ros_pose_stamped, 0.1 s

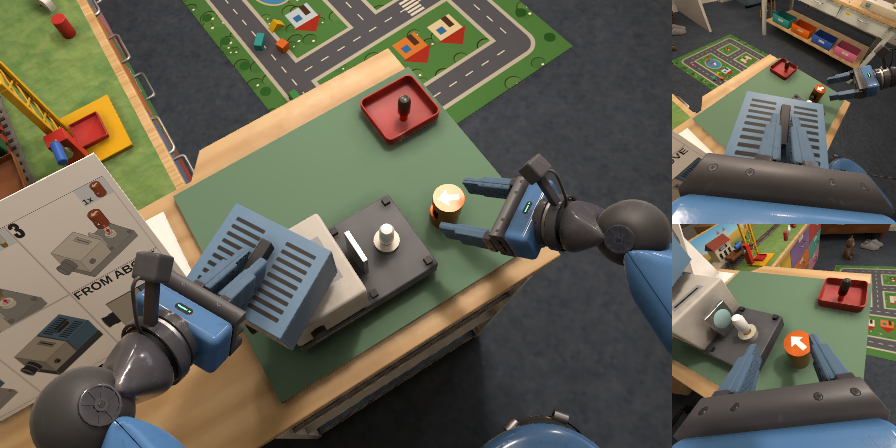R 552 -218 112, 77 30 -56, 36 -93 0, 68. L 621 72 257, 30 -76 -57, -93 -37 0, 14. Camera 391 70 807, 35 -18 -92, -63 -78 -8
right_pose: {position: {x: 0.5518, y: -0.2180, z: 0.1123}, orientation: {x: -0.867, y: -0.164, z: -0.463, w: 0.087}}
right_gripper: {position: 0.0680}
left_pose: {position: {x: 0.6205, y: 0.0717, z: 0.2567}, orientation: {x: 0.735, y: -0.497, z: 0.383, w: 0.259}}
left_gripper: {position: 0.0137}

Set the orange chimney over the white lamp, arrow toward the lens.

right_pose: {position: {x: 0.5460, y: -0.2387, z: 0.1104}, orientation: {x: -0.869, y: -0.155, z: -0.463, w: 0.082}}
left_pose: {position: {x: 0.6204, y: 0.0718, z: 0.2571}, orientation: {x: 0.734, y: -0.497, z: 0.383, w: 0.259}}
left_gripper: {position: 0.0000}
